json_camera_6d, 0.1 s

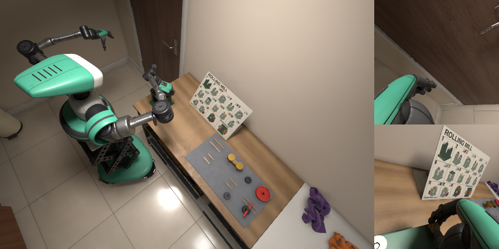R -143 -227 1274, -5 44 90, 100 8 2, 9, tips 11 49 117, 30 70 126, 10 75 129, -10 43 56, -22 42 51. L -590 -613 1322, -1 28 96, -35 90 -27, 96, tips 15 12 123, 21 -106 124, 4 -106 125, -13 -107 122, -28 -104 102. Base. Camera 1187, 7 -46 -88
{"right": {"position": [-0.143, -0.227, 1.274], "rotation": [0.059, -0.893, 0.445, 0.997, 0.076, 0.021], "gripper": 0.009, "thumb": [0.011, 0.049, 0.117], "index": [0.030, 0.070, 0.126], "middle": [0.010, 0.075, 0.129], "ring": [-0.010, 0.043, 0.056], "little": [-0.022, 0.042, 0.051]}, "left": {"position": [-0.590, -0.613, 1.322], "rotation": [0.935, 0.342, -0.089, -0.354, 0.897, -0.265], "gripper": 0.096, "thumb": [0.015, 0.012, 0.123], "index": [0.021, -0.106, 0.124], "middle": [0.004, -0.106, 0.125], "ring": [-0.013, -0.107, 0.122], "little": [-0.028, -0.104, 0.102]}, "base": [0.000, 0.000, 0.000]}

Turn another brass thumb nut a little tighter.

{"right": {"position": [-0.139, -0.224, 1.274], "rotation": [0.058, -0.885, 0.463, 0.997, 0.078, 0.025], "gripper": 0.000, "thumb": [0.013, 0.051, 0.116], "index": [0.027, 0.064, 0.125], "middle": [0.008, 0.067, 0.127], "ring": [-0.011, 0.044, 0.055], "little": [-0.021, 0.041, 0.052]}, "left": {"position": [-0.594, -0.612, 1.319], "rotation": [0.936, 0.341, -0.091, -0.353, 0.898, -0.262], "gripper": 0.096, "thumb": [0.015, 0.012, 0.123], "index": [0.021, -0.106, 0.124], "middle": [0.004, -0.106, 0.125], "ring": [-0.013, -0.107, 0.122], "little": [-0.028, -0.104, 0.102]}, "base": [0.000, 0.000, 0.000]}
